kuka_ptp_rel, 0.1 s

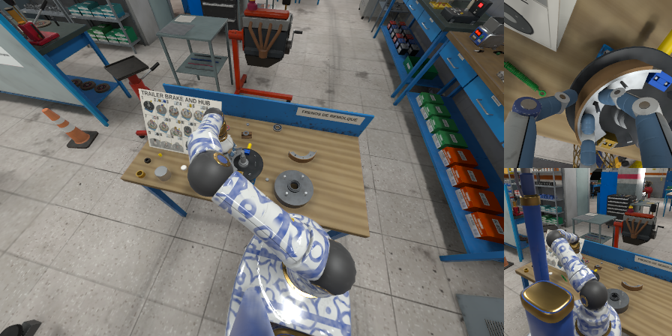R joints -77 63 -53 77 46 65 112, 440 399 917, 2 -9 -100, -2 -100 9, 30, tips 0 -23 147, 20 12 146, -20 12 146. Torso joints 589. Base. Head 14 59. Camera 6 168 1598, 50 13 -85, 25 -97 0

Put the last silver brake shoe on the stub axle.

PTP_REL {A1 0.00, A2 -0.08, A3 -0.03, A4 -0.03, A5 -0.07, A6 0.09, A7 0.03}
